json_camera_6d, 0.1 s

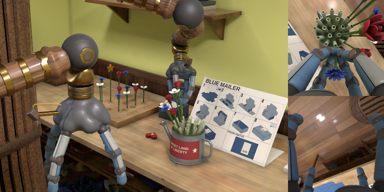R -147 169 970, -2 94 34, 49 -28 82, 195, tips 0 -110 179, 109 0 179, 0 109 179, -109 0 179. L 165 21 1715, 1 97 -23, -52 -19 -83, 0, tips 0 9 179, 9 0 180, 0 -10 179, -10 0 179. Camera 816, 2 -94 -34
{"right": {"position": [-0.147, 0.169, 0.970], "rotation": [-0.871, -0.183, 0.456, 0.491, -0.283, 0.824], "gripper": 0.195, "thumb": [0.000, -0.110, 0.179], "index": [0.109, 0.000, 0.179], "middle": [0.000, 0.109, 0.179], "ring": [-0.109, 0.000, 0.179]}, "left": {"position": [0.165, 0.021, 1.715], "rotation": [0.856, -0.130, -0.501, -0.517, -0.192, -0.834], "gripper": 0.000, "thumb": [0.000, 0.009, 0.179], "index": [0.009, 0.000, 0.180], "middle": [0.000, -0.010, 0.179], "ring": [-0.010, 0.000, 0.179]}}

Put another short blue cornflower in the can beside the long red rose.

{"right": {"position": [-0.147, 0.169, 0.970], "rotation": [-0.870, -0.184, 0.457, 0.492, -0.284, 0.823], "gripper": 0.195, "thumb": [0.000, -0.110, 0.179], "index": [0.109, 0.000, 0.179], "middle": [0.000, 0.109, 0.179], "ring": [-0.109, 0.000, 0.179]}, "left": {"position": [0.165, 0.022, 1.716], "rotation": [0.853, -0.111, -0.510, -0.522, -0.175, -0.834], "gripper": 0.000, "thumb": [0.000, 0.000, 0.174], "index": [-0.004, 0.000, 0.172], "middle": [0.000, 0.002, 0.171], "ring": [0.003, 0.000, 0.171]}}
